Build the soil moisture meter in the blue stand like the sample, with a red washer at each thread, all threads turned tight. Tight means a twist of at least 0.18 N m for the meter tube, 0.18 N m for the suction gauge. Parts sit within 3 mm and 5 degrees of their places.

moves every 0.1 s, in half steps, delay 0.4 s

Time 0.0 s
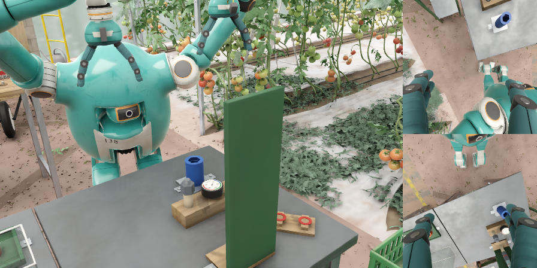C524 R439562481499600501597500526126t500425646i512574647m488574647e368524470 L515552521501600500403501475126t500575645i512426647m488426647e535525585

hold
B500503495
B502509483
B504517466
B506524453
B507528445
B507528444
B506526449
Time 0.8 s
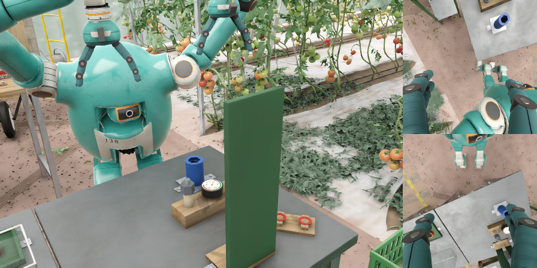C524 R438562481500600501597500523126t500425646i512574647m488574647e367525471 L515552518501600500402501478126t500575645i512426647m488426647e537525583

B505521459
B503513474
B501505489
hold
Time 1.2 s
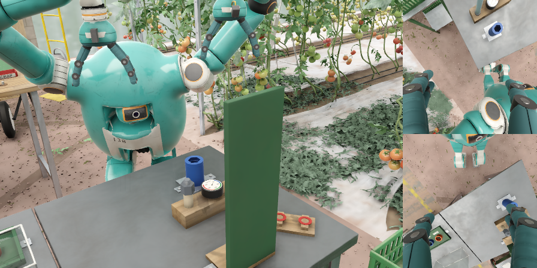C524 R436562478500600501600500506126t500425646i512574647m488574647e364525480 L518553502501600500400501494126t500575645i512426647m488426647e549525564

hold
hold
hold
hold
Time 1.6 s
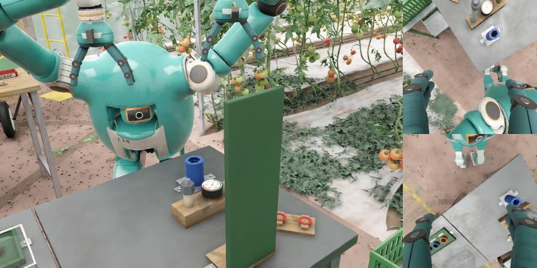C524 R435562477500600501600500500126t500425646i512574647m488574647e363525486 L519553496500600500400500501126t500575645i512426647m488426647e555525553

hold
hold
L502500499
L504500499500498503500
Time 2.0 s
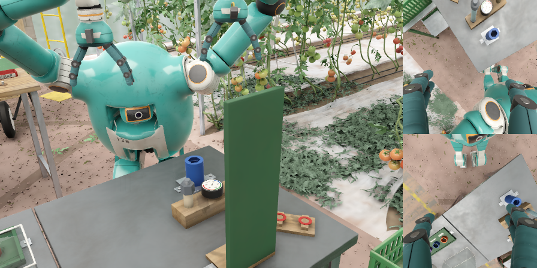C524 R434562477500600501600500500126t500425646i512574647m488574647e363524486 L518553496501600500400501501126t500575645i512426647m488426647e554525553

L510502500498496504500
L514504499498496504500
L516504498498496507500e514516505
L519504495497494510500e516520505
L522508496499494511500e522526503
L524510495499494511500e526530498
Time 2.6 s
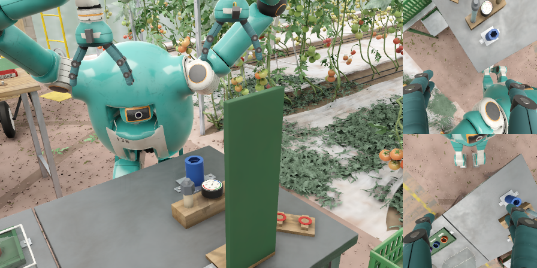C524 R434562477500600501600500500126t500425646i512574647m488574647e363524486 L519553496499600499400499500126t500575645i512426647m488426647e556526554

L524512492499494511500
L524516489500494513500
L520518487498494514500e529540488
L518520484499496516500e530544480
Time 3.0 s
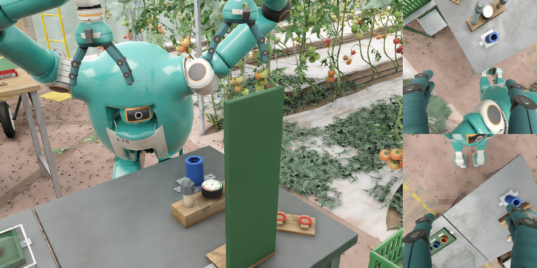C524 R434562477500600501600500500126t500425646i512574647m488574647e363525486 L523554495492600497400492496126t500575645i512426647m488426647e560531554

L513522480501498514500e527542472
L507524477503498513500e523540467
L501524474503500510500e519538463
L497524472503502508500e516534458
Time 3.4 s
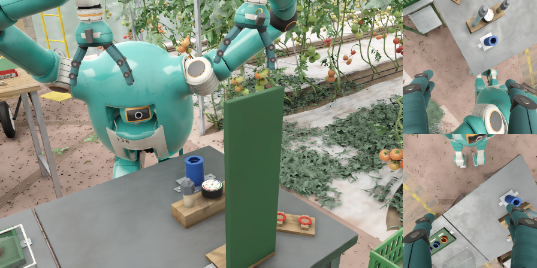C524 R434562477500600501600500500126t500425646i512574647m488574647e363525486 L528557493482598495402482491126t500575645i512426647m488426647e566539553

L490522470505504506500e512530453
L481518469504504505500e507524450
L476516468504506502500e501518446
L470514467504508499500
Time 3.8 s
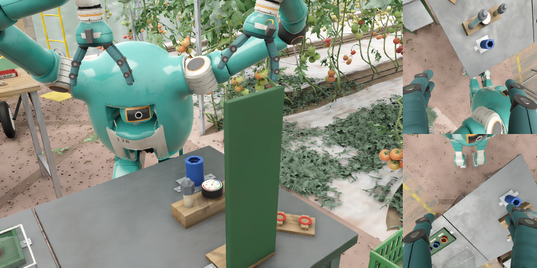C524 R434562477500600501600500500126t500425646i512574647m488574647e363525486 L530562488472596496405472490126t500575645i512426647m488426647e571548546

L468510469503506498500
L465506471502506496500e488498451
L465502477501508492500e484488452
L464498480501508489500e480478457
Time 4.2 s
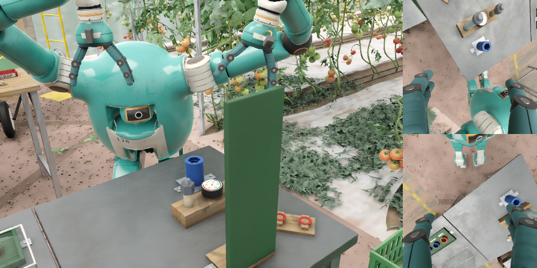C524 R434563477500600501600500500126t500425646i512574647m488574647e363525486 L526566482468595501405469493126t500575645i512426647m488426647e573553535

L467498480500506487500e478476461
L468494482497504487500e477472467
L471492485497502487500e477472470
L473490488496502485500e476470475
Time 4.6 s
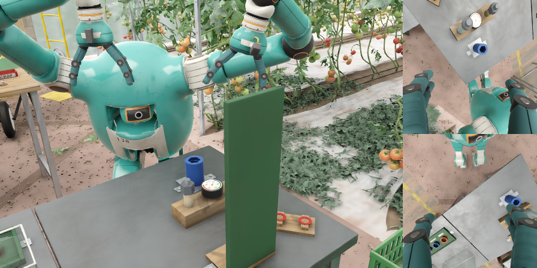C524 R434562477500600501600500500126t500425646i512574647m488574647e363524486 L519567475472596504404472497126t500575645i512426647m488426647e570552524

L477490490496502485500e477470480
L480488493496502485500e479470486
L484490495497500487500e480470490
L486490495496498488500e482476493
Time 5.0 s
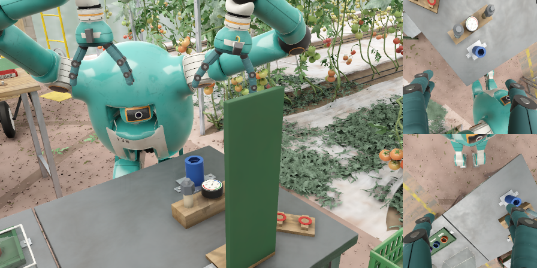C524 R434562477500600501600500500126t500425646i512574647m488574647e363524486 L512566471482598505402482501126t500575645i512426647m488426647e566547516

L491490494496498491500e485478497
L492492496497500492500e488482497
L494494499498500494500e490486497
L497496500498500494500e494490499
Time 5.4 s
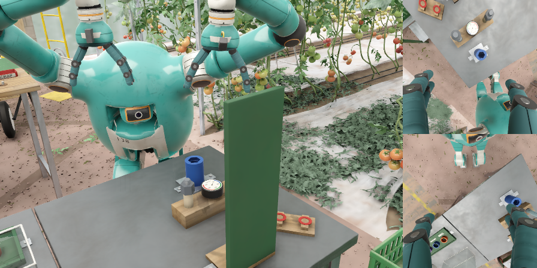C524 R434562477500600501600500500126t500425646i512574647m488574647e363524486 L508564469493600503400493502126t500575645i512426647m488426647e561540513

hold
hold
L493512485500506500500t500498500i500502500m500502500
L486522468501512502500t500490500i500510500m500510500e489510473
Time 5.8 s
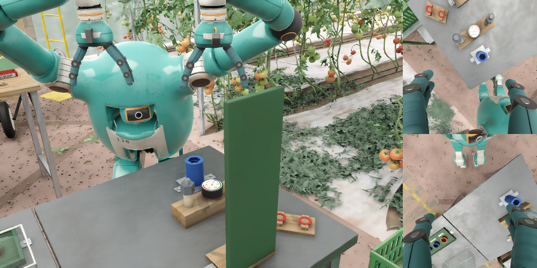C524 R434562477500600501600500500126t500425646i512574647m488574647e363524486 L506562469499600500400499501126t500575645i512426647m488426647e558536512

L480528455501514502500t500488500i500512500m500512500
L477530447500514500500t500489500i500511500m500511500
L472534441500514500500t500492500i500511500m500511500
L470540435498516501500t500494500i500511500m500511500
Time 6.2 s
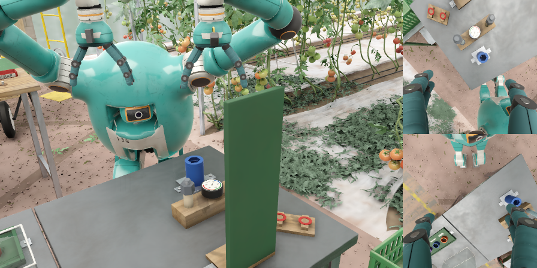C524 R434562478500600501600500500126t500425646i512574647m488574647e363524486 L506563467501600500400501503126t500575646i512426647m488426647e557535511

L471544432498516501500t500495500i500511500m500511500
L471546432500516500500t500494500i500511500m500511500
L472548433500516500500t500493500i500511500m500511500e463508458
L471550436498516501500t500492500i500511500m500511500e463504465
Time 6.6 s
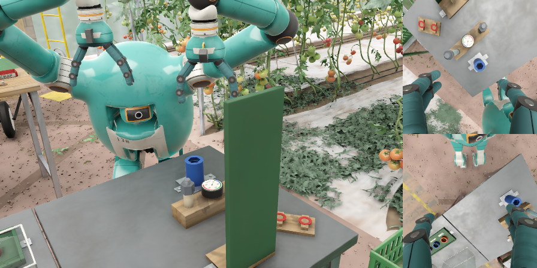C524 R434562477500600501600500500126t500425646i512574647m488574647e363524486 L501569456500600501401500513104t500561646i512441647m488441647e552537502

L475550441497516500500t500492500i500511500m500511500e464506467
L477550447497514500500t500491500i500512500m500512500
L482546456498514501500t500491500i500512500m500512500
L486544465500512500500t500491500i500505500m500505500
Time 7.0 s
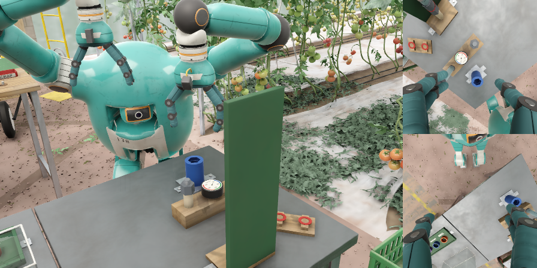C524 R434562477500600501600500500126t500425646i512574647m488574647e363524486 L495579441500600501403500526083t500554646i512454647m488454647e545539492

L490540480500508500500t500490500i500505500m500505500
L494536492498504501500t500489500
L499522498t500497499i500505499m500505499
Lt500489497i500510497m500510497
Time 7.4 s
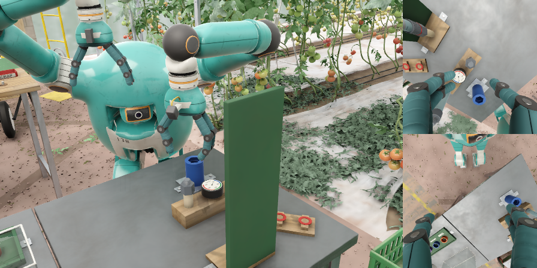C524 R434562477500600501600500500126t500425646i512574647m488574647e363524486 L490590429500600500407500536059t500544646i512467647m488467647e538542485

L501500502t500497499i500502499m500502499
Lt500490498i500505499m500505499
L500504500t500500501i500495501m500495501
L501518502500502500500i500496501m500496501
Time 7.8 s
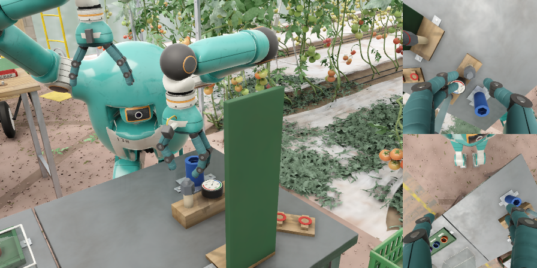C524 R434562477500600501600500500126t500425646i512574647m488574647e363524486 L488597426500600500408500540044t500533646i512472647m488472647e536545482

L500532503
L501538502
L500536500
L500530500
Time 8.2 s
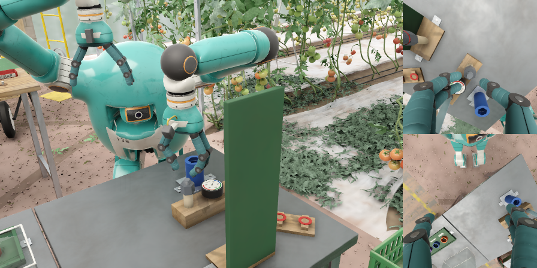C524 R434562477500600501600500500126t500425646i512574647m488574647e363524486 L488597426500600500408500540032t500526644i512477645m488477645e537545483

L500522500
hold
hold
L500500500
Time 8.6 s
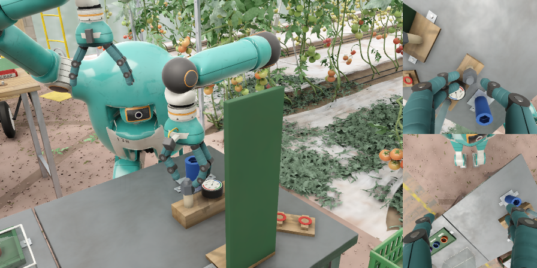C524 R434562477500600501600500500126t500425646i512574647m488574647e363524486 L488605427500600500409500541038t500528645i512473646m488473646e538548482

hold
Lt500496500i500503500m500503500
Li500504500m500504500
Lt500496500i500504500m500504500
Lt500496500i500504500m500504500
Lt500496500i500504500m500504500
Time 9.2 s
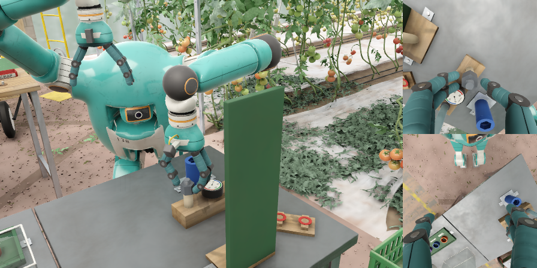C524 R434562477500600501600500500126t500425646i512574647m488574647e363524486 L488608427500600500409500541038t500528645i512473646m488473646e538549482

Lt500496500i500504500m500504500
Lt500496500i500504500m500504500
Lt500501500i500499500m500504500
Lt500495498i500504499m500503499
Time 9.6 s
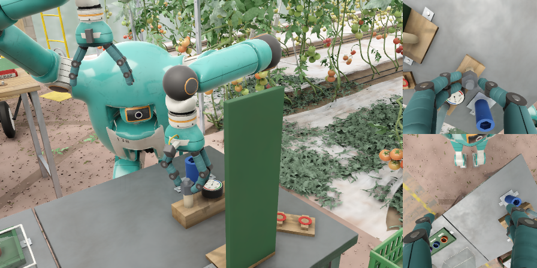C524 R434562477500600501600500500126t500425646i512574647m488574647e363524486 L488608427500600500409500541028t500523645i512478646m488478646e538549482

Lt500488495i500508497m500507497
L500498500t500485495i500510497m500509497
L498484501t500489497i500508498m500507498
L498466501m500507498e492480503
L500446503i500509498m500508498
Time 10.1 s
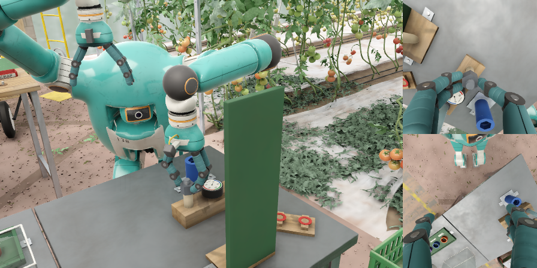C524 R434562477500600501600500500126t500425646i512574647m488574647e363524486 L488608427500600500409500541025t500522645i512479646m488481647e538549482

L501434514502502499500i500509497
L504434548t500489496i500510497
L508444582t500487495i500511496m500510497
L511454603500502500500t500486494i500512496m500511496
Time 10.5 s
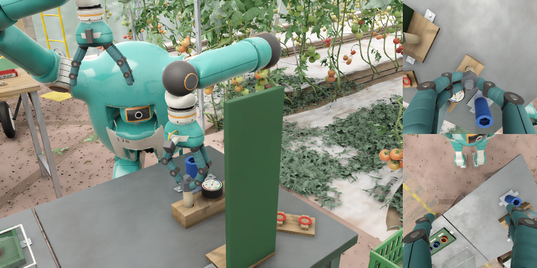C524 R434562477500600501600500500126t500425646i512574647m488574647e363524486 L488604427500600500409500541022t500519645i512480646m488481646e538547482

L511464607e549480558
L509474604t500486494
L507488591502502499500
L504510565
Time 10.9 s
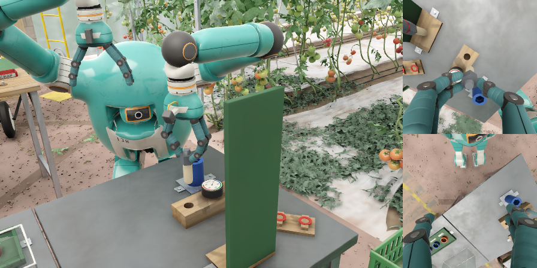C524 R434563477500600501600500500126t500425646i512574647m488574647e363524486 L489592434500600500409500542022t500519645i512480647m488481646e542542488

L503524540
L502520519t500489496i500511496m500508497
Lt500491497i500509497m500506498
hold
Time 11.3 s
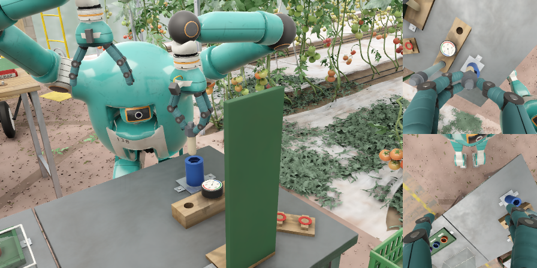C524 R434562478500600501600500500126t500425646i512574647m488574647e363525486 L491586459501600500410501543021t500519645i512480646m488482646e552540500

hold
L500512500501494502500
L498528501500490503500
L498542501498492501500
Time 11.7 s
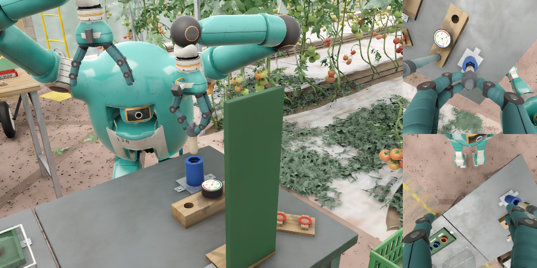C524 R434562477500600501600500500126t500425646i512574647m488574647e363525486 L492589464501600500410501543022t500519645i512480646m488482646e554541502

L500548500
L500552500e504508499
L500550500
L500538500t500490496m500507498
